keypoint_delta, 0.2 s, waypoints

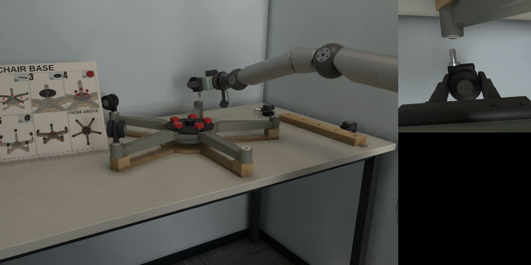R -12 274 1517, -69 19 70, -70 3 -71, 51. Camera 427, 0 30 95, 100 -1 0

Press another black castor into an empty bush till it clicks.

R497513502493495493506490508
